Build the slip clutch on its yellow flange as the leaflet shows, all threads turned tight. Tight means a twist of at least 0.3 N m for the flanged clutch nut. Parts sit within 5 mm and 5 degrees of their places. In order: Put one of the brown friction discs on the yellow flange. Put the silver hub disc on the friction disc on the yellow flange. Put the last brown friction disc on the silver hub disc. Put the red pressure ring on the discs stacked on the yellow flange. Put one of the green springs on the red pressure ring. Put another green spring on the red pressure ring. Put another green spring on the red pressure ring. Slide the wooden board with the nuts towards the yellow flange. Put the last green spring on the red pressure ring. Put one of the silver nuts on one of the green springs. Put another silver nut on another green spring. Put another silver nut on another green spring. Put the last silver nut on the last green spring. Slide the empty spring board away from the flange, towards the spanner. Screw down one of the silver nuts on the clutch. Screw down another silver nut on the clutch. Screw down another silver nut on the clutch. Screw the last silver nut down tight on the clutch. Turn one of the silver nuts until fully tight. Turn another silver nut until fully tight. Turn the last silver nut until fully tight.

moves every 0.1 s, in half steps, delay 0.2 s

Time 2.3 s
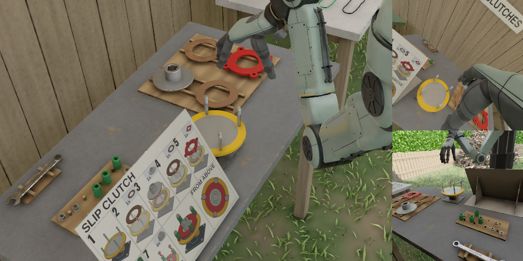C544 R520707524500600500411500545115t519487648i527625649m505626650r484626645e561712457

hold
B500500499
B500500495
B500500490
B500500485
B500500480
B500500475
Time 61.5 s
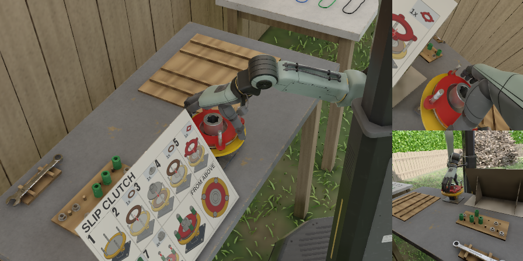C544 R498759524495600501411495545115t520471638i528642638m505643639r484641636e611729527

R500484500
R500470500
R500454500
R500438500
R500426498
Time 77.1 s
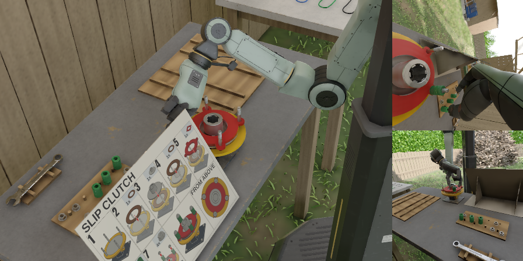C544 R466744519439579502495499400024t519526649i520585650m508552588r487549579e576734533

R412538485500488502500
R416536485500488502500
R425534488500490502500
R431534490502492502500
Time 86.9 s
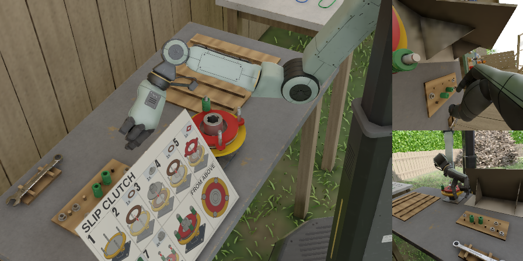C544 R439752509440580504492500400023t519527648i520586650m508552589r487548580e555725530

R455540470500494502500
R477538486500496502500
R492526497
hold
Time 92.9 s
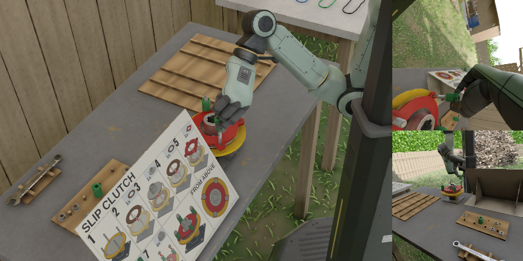C544 R502735507444583498503500400008t520536648i522574650m508554576r486551567e595739528

R504516502495500512500
R504520502495500510500
R502532500
R500542500
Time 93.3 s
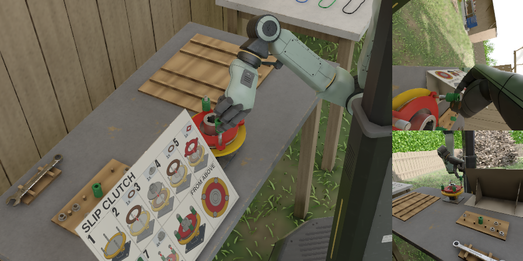C544 R503738507439579496503497400008t520536648i522574650m508554576r486551567e601739527

R500546500
R500540500
R502530500t503515496i501487496
R502520500
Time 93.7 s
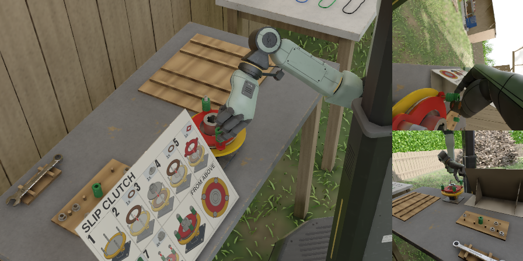C544 R502747507438578495503496400008t520536648i522574650m508554576r486551567e607739526

R500510500
hold
hold
Rt503511497i502490497
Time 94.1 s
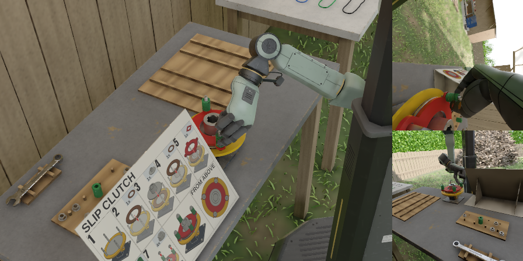C544 R503750507438578495503496400008t520537648i521574650m508554576r486551567e610739526

Rt501504499i501497499
R500498500t500499500i500501500
hold
R500498500t500499500i499500500
Rt500499500i500501500
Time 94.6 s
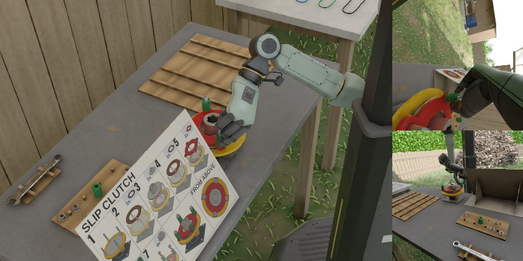C544 R503750507438578495503496400010t520535648i521576650m508554576r486551567e610739526

Rt500497500i499503500
Rt500493500i499508500m500499503r500499504
Rt500492500i499508500m500497505r500499506
Rt500495500i499506500m500499508r500499507
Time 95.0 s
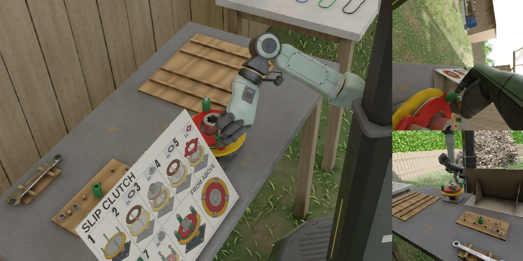C544 R503750507438578495503496400014t520533648i521578650m508554576r486551567e610739526

Rm500500505r501499507
R500492500i500501500m500500503r501499506
R500470502m500500503r501499505
R491450507t500503500i500497500m500501506r500499503
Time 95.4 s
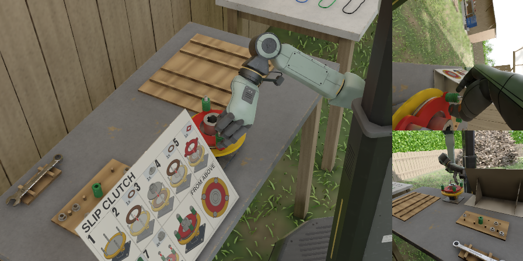C544 R503750507438578495503496400023t520527648i520585650m508552583r486550576e610739526

R469440519t500501500i500498500
R445444533t500506499i500494499m500501502r500500499
R416460547502502498500t500501500i500498500m500500501r500500501
R396480553504502496500t500499500i500499500m500500501r500500501
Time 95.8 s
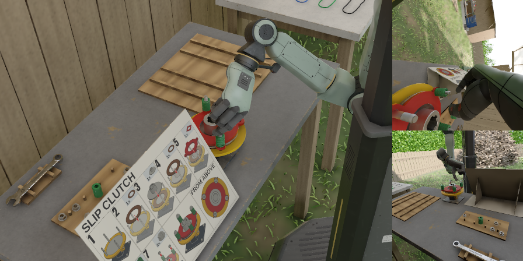C544 R498739510437578495503496400021t520528648i520584650m508553589r487548580e602739527

R385500540502502496500t500504500i501495499m500500499r500500499
R381520522502502498500t500500501i500498500m500500501r500500499
R384538502504502498500t500501500i500498500
R390552485t500506499i500493499m500500499r500500498
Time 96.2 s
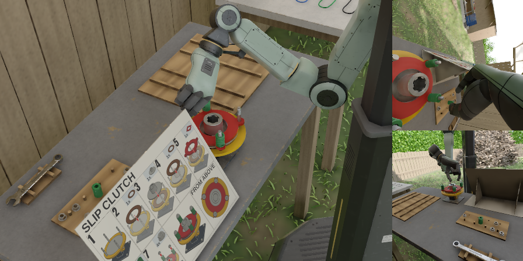C544 R475736520440580497502497400016t520531648i521580649m508552588r487549579e578735534

R397560475502502500500t500501500i500501500m500500501r500500501
R405562470
R413560469502502502500m500500501
R419558469
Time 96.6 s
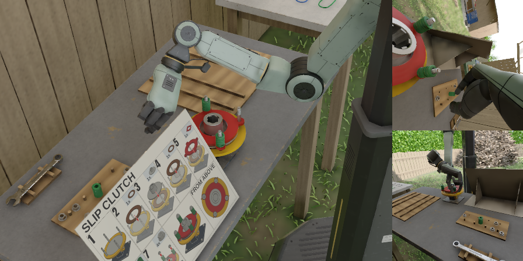C544 R451748517442581498501499400012t520534648i521577649m508552589r487549579e561728535

R427556470500502500500t500499500
R435552473
R444548477502500502500
R462548483502500502500
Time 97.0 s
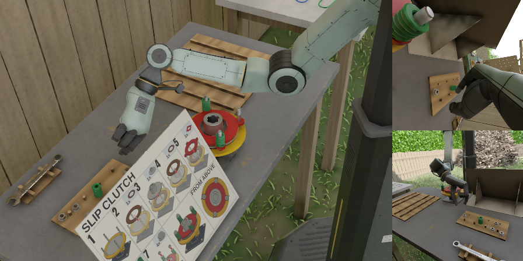C544 R433760511443582499500499400015t519532649i520581650m508552590r487549580e548720533

R481544492
R496526496
R502510498
R502502498500500500500
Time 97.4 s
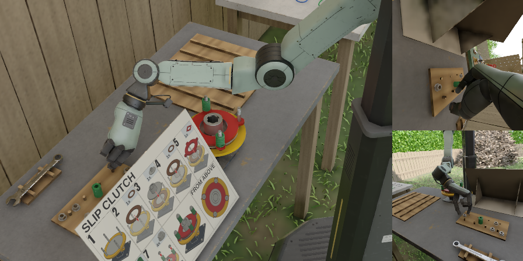C544 R425769509443582500500500400016t519532649i520581650m508552590r487549580e539714532

hold
R500502500
R496512498
R494522499
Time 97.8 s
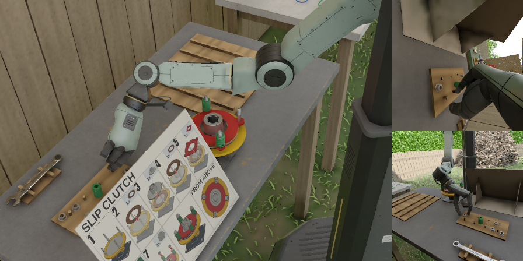C544 R425770508443582500500500400016t519532649i520581650m508552590r487549580e539714532

R496528498
R498530498
R500526500
R500520500t500502500i500499500
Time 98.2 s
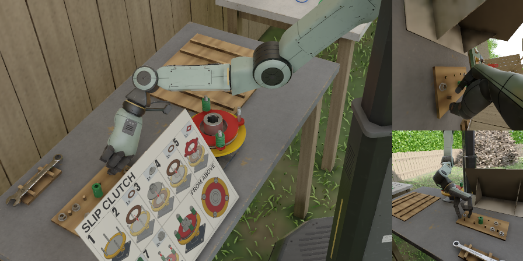C544 R424775508443582500500500400016t519532649i520581650m508552590r487549580e538712532

R500510500t500505500i500496500
hold
Rt500504500i500496500
Rt500504500i501495500
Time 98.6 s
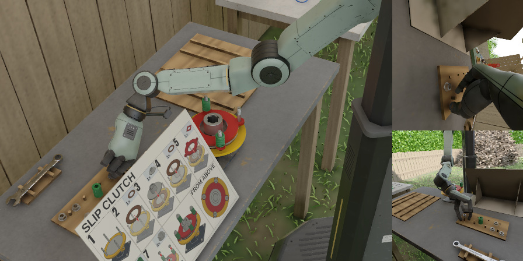C544 R424778508442582500500500400012t519535649i520579650m508552589r487549580e537711532

Rt500504500
Rt500504500i501494500
Rt500504500i501494500
Rt500504500i501494500
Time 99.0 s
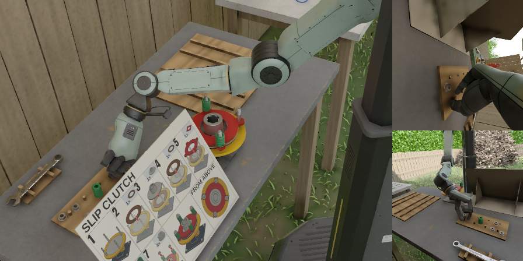C544 R424778508442582500500500400006t520539649i521576650m508552589r487549580e537711532

Rt500499500i501493500
Ri501492499
Ri501491499
Ri501491499
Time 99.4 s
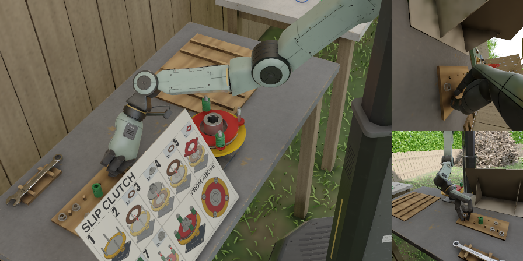C544 R424778508442582500500500400003t520541649i521572651m508552589r487549580e537711532

Rt501510497i502489496m500500499r500500499
Rt502520494i504480492m500500496r500500496
Rt503527491i505474488
R502504502t502525491m500500496r500500496
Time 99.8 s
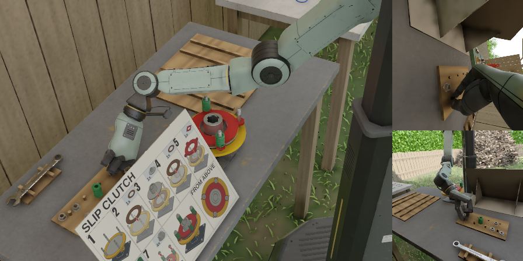C544 R424778508442582500500500400000t520541648i522565651m508552589r487549579e537711532

Rm500500496r500500497
Ri505475489m500500496r500500497
Rm500500496r500500497
Rm500500496r500501497
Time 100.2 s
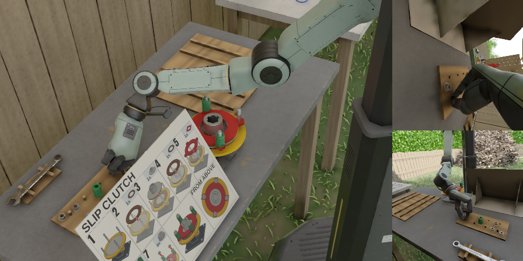C544 R424778508442582500500500400000t519543648i522565650m508552583r487549574e537711532

R502504504
R511504515502498498500m500500497r500501497
R519504531
R524504540500496500500m500501498r500501497
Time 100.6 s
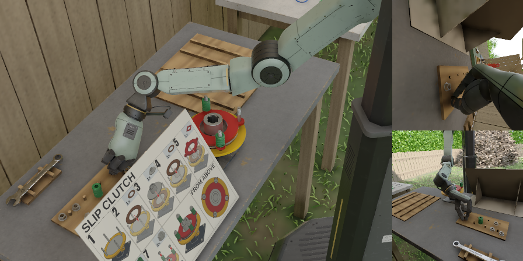C544 R424778508442582500500500400000t519544648i522565650m508552579r487550571e537711532

R526504544500496500500
R526504544500496498500
R526504542502496498500
R526504542502496500500
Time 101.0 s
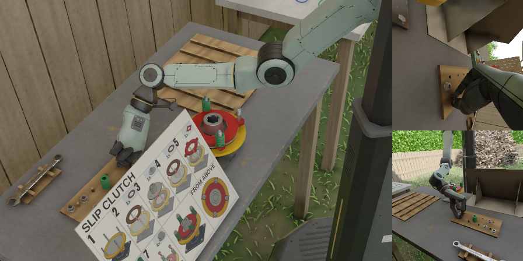C544 R429778516442582498503500400000t520544648i522565650m508553577r487551568e541714535

R526504544500496500500
R526502544500496498500
R526502544502496498500
R523502538502496500500
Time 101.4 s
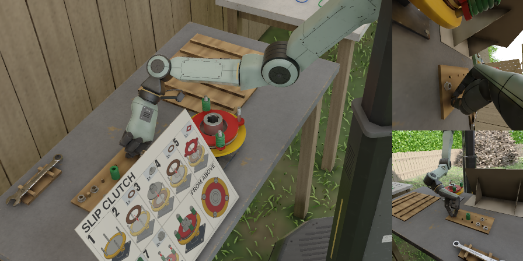C544 R435778525442582496506499400000t520544648i522565650m508553577r487551568e545717539

R521502532502496500500
R512502519
hold
R500502502500500498500
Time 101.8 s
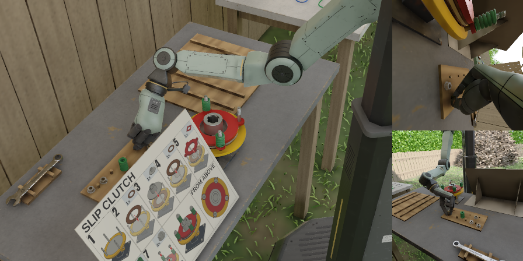C544 R440778532442582495508500400000t520544648i522565650m508553577r487551568e548719542

hold
R502502504
R512502519
R521502536
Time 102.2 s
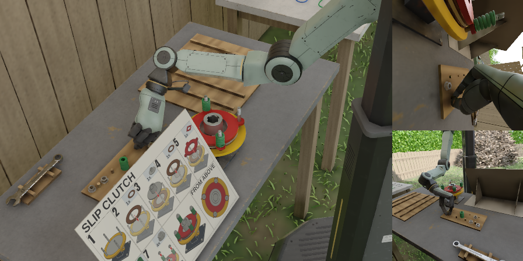C544 R440778532443582495508500400000t520544648i522565650m508553577r487551568e548719543

R526502548500498500500
R529502552
R531502554502498500500
R531502554502496498500
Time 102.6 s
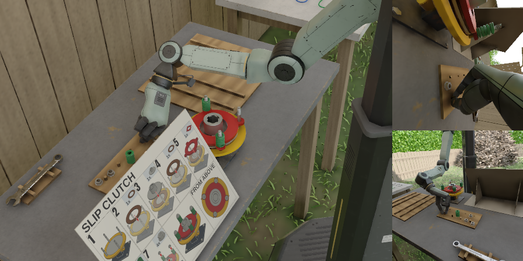C544 R444778540443582494509500400000t520544648i522565650m508553577r487551568e550720545

R531502554
R529502552500498500500
R526502548
R522502540
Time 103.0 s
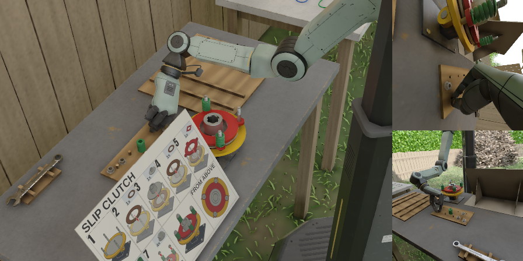C544 R451778551443582493511500401000t520544648i522565650m508553577r487551568e554721550

R514502523
R505502508
hold
hold
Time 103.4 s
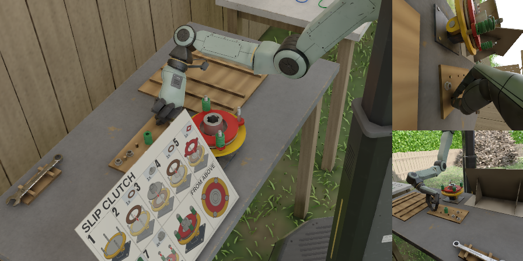C544 R455778558443582493512500401000t520544648i522565650m508553577r487551568e556722553

R507502513
R512502525
R515502529
R512502523t502518494i504481492m500500499r500501500
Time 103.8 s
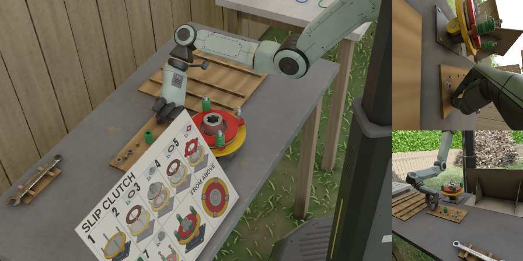C544 R456778560443582493511500401000t520544648i522565650m508553577r487551568e556722553

R507502515t501506498i501493498
Rt500499500i500501500m500500501r500499500
R500504502m500500501r500499500
Rt500499500
